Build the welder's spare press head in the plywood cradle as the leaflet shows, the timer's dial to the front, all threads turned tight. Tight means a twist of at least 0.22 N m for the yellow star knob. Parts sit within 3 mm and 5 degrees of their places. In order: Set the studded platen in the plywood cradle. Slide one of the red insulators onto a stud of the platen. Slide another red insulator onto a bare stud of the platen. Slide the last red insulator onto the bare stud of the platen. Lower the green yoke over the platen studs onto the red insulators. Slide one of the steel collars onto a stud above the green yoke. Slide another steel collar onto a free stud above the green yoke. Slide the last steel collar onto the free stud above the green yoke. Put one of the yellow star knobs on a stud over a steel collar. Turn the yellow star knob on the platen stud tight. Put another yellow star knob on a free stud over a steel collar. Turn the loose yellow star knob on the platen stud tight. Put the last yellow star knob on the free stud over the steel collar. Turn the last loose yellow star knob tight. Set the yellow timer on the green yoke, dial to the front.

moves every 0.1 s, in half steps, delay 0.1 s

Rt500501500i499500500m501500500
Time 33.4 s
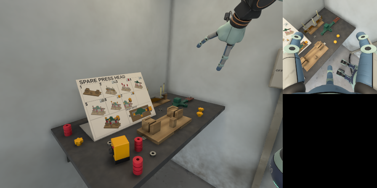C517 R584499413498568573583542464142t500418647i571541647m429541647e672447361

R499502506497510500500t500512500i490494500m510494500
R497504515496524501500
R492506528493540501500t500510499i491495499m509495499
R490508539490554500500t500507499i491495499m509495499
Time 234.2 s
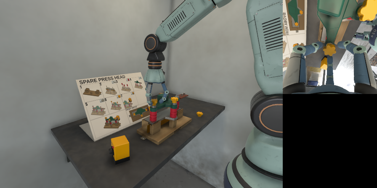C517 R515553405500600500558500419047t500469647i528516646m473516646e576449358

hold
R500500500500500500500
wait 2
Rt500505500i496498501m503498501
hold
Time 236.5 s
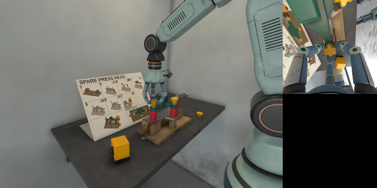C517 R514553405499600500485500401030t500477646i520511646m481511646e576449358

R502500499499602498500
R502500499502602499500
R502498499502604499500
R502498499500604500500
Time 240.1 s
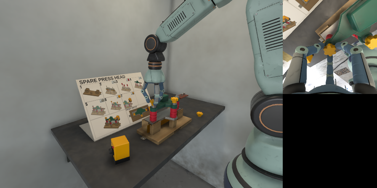C517 R515553405499600500593501463037t500473647i523513647m478513646e576449358

Rt500497500i504502500m496502500
hold
R500500500500486500500
R500500500500460500500
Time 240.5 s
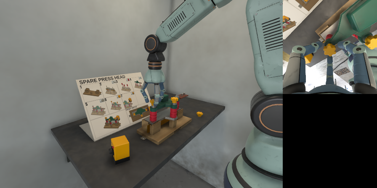C517 R515554405499600500593501464047t500468647i528516647m473516646e576449358

R500500500500434500500
R500500500500410500500
R500500500500398500500
R500500500498394501500
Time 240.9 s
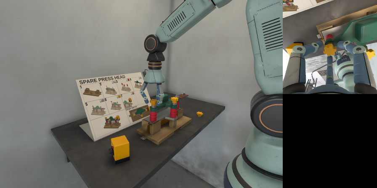C517 R515554405500600500598500518048t500468647i528516647m473516646e576449358

R500500500498396501500
R500500500500394500500
R500500500500392500500
R500500500500392500500
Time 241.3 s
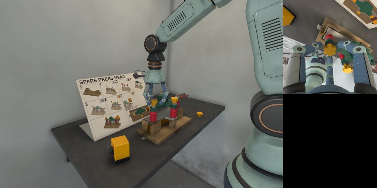C517 R515554405500600500557500582048t500468647i528516647m473516646e576449358

R500500500498392501500
R500500500498394501500
R500500500500394500500
R500500500500392500500
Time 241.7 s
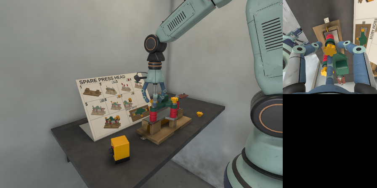C517 R515554405499600500479500598048t500468647i528516647m473516646e576449358

R500500500498394501500
R500500500498394501500
R500500500500394500500
R500500500500394500500
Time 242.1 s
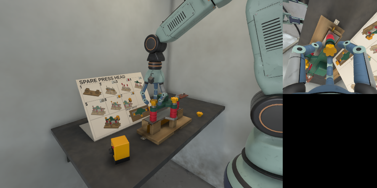C517 R515553405499600500415500553048t500468647i528516647m473516646e576449358

R500500500500394500500
R500500500500394500500
R500500500500394500500
R500500500498392501500
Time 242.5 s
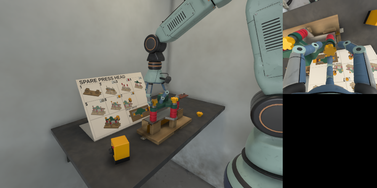C517 R515553405500600500403500478048t500468647i528516647m473516646e575449358

R500500500498392501500
R500500500500394500500
R500500500500404500500
R500500500500426500500
